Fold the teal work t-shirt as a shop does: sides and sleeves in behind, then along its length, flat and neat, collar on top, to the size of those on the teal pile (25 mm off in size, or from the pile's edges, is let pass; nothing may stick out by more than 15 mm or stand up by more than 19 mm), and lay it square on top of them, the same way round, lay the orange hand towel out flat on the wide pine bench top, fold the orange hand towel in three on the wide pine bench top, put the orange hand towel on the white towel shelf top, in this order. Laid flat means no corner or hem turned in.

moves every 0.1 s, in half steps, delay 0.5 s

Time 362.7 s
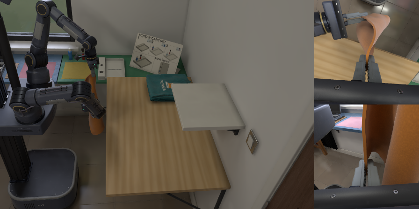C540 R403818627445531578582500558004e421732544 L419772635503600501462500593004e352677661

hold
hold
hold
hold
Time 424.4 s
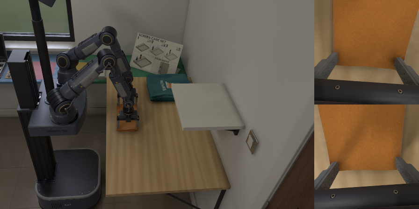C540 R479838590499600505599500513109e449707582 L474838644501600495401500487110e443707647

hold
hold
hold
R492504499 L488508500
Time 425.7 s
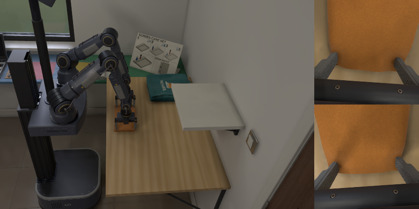C540 R474841589500600505599500513109e450707582 L469841643502600495401501487109e443707647

R479502495 L475504496
R485502496 L482504499
R489504498 L488504500
hold
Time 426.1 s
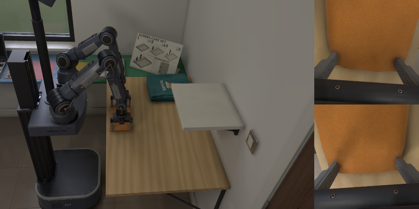C540 R468841588500600505599500513109e449706581 L461840643502600495401501487109e442706647

hold
R494492499 L494494499
R494480499500500500490 L494480499500500502490
R496464499500500500500 L496464501
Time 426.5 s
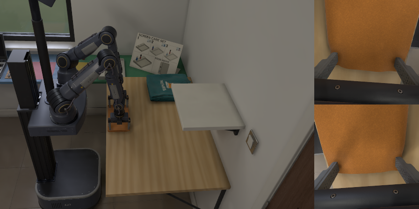C540 R465841588500600505599500513109e449705581 L459840642502600495401501487109e442705647

R500450500500500500490 L498450500500500500490
R498452500 L496452499500500500485
R498464498 L498464498
R500480498500500500486 L500480500
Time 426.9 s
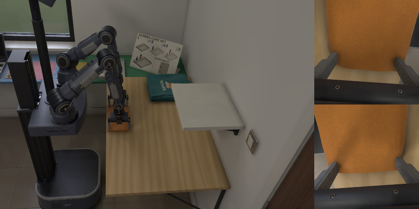C540 R465839588499600505599500513109e448704581 L458839642501600495401500487110e440703647

hold
R498500500
hold
hold
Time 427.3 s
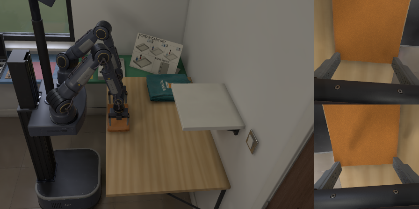C540 R465829588499600505599500513099e440696580 L458829642501600495401500487099e433696646

R498498500
hold
hold
hold
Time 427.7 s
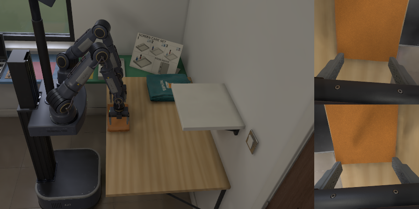C540 R465828588499600505599500513085e440696580 L458828642501600495401500487085e433695646

B497500500
B489500500
B476500500
B464500500
B455499500
B446499500
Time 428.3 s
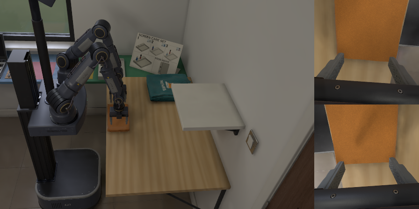C540 R465828588499600505599500513085e439696580 L458828642501600495401500487085e432695646

B440500500
B437500500
B437499500
B438499500
